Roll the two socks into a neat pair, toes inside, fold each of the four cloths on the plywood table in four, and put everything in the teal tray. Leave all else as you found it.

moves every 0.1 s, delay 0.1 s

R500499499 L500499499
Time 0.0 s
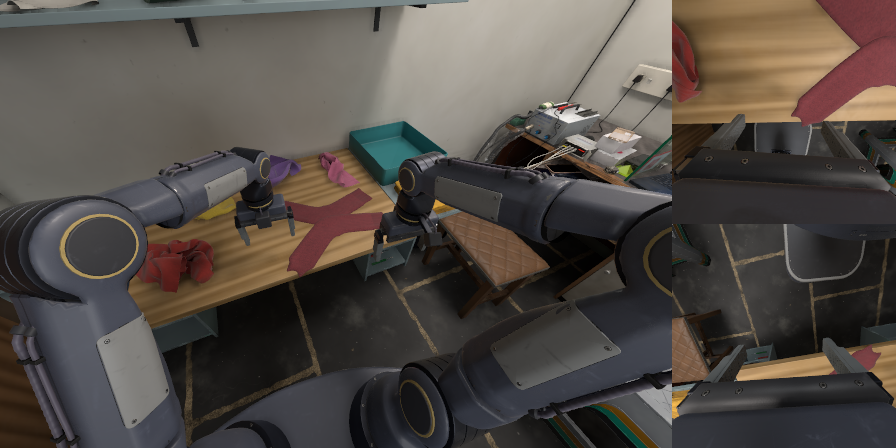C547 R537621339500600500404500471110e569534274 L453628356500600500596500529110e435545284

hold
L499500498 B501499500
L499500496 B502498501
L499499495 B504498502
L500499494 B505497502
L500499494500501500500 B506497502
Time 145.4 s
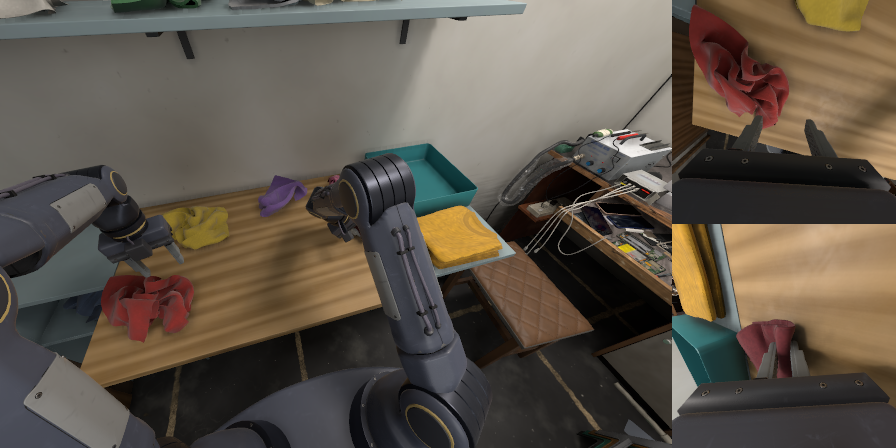C547 R521655386556579524427561470017e514556320 L398621327500600500586500551060e429534261

R501498499
R501498499
R501498499500500501505
R500498499
hold
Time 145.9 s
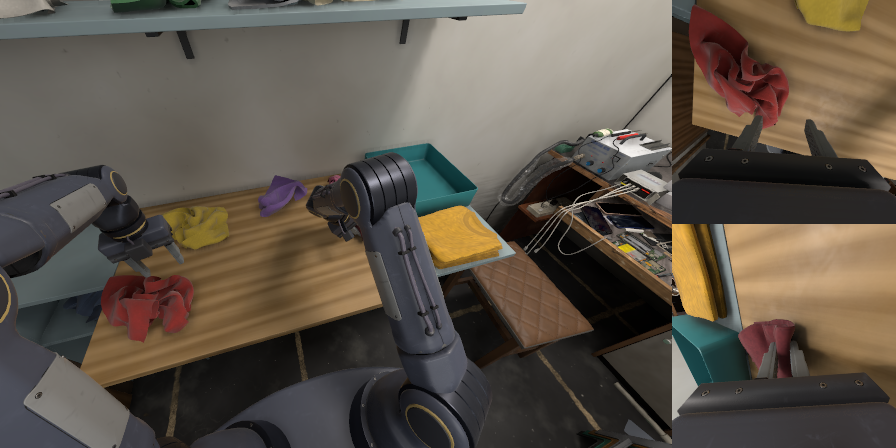C547 R522654386556579524427561470016e514555319 L398621327500600500586500551060e429534261

hold
hold
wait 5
R495499493
R489499486
R485499482
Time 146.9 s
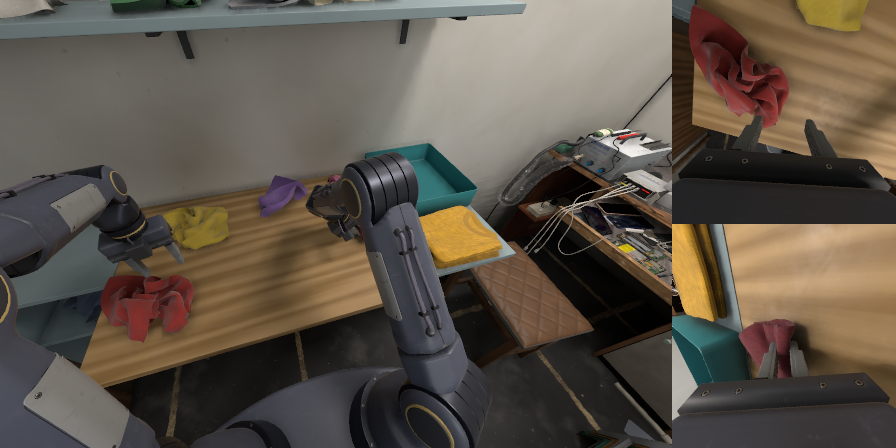C547 R520654385556579524427561469015e514555318 L398621327500600500586500551060e429534261

R485499482
R486498483
R486499483
R487499483
R487499483
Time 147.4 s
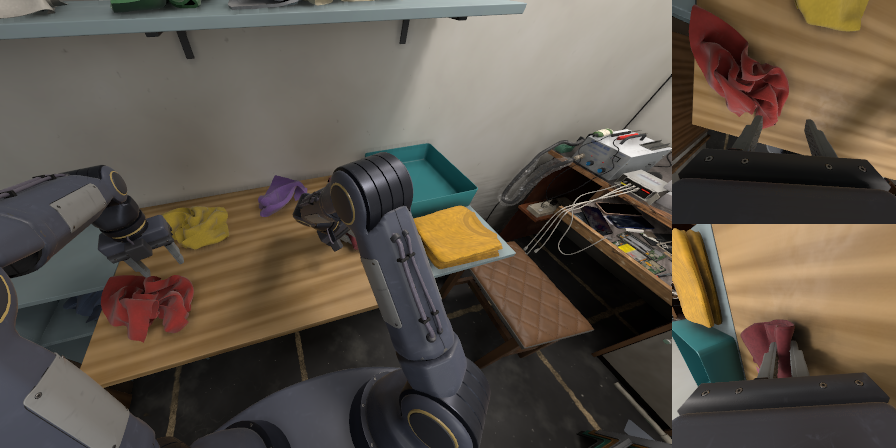C547 R513654376556579524427561470015e510552314 L398621327500600500586500551060e429534261

R487498482
R486499481
R486499481
R485499481
R486499481
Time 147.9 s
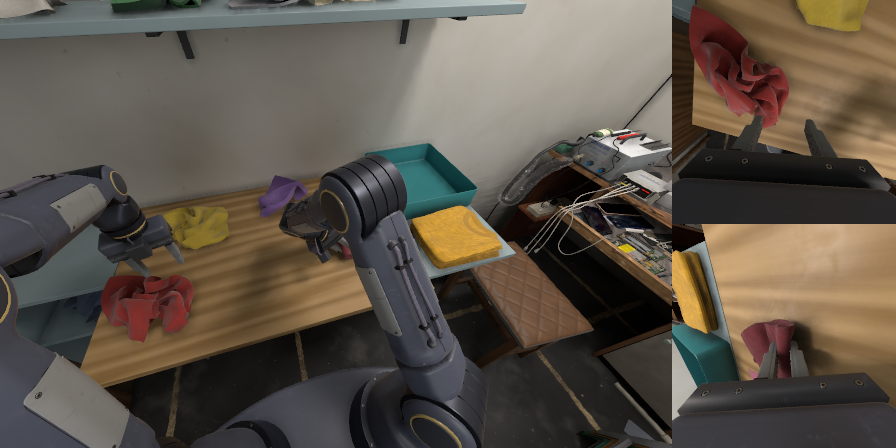C547 R505653367556579524427561470015e507551309 L398621327500600500586500551060e429534261

R487500483
R490499487
R494498491499500501500
R499496496497498504500
R502494500496496509500
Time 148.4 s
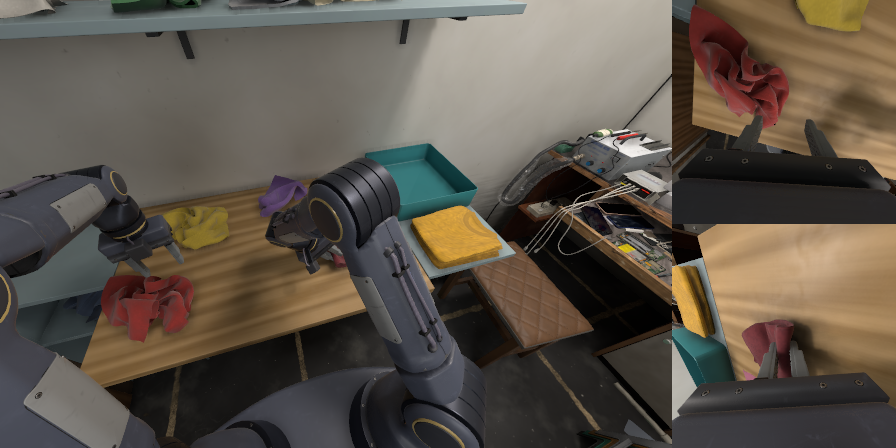C547 R499653359555580524427560469015e505550306 L398621327500600500586500551060e429534261

R505491502495496511500
R506488503495496512500
R506488503495495512500
R507489503494495511500
R508490504493495512500
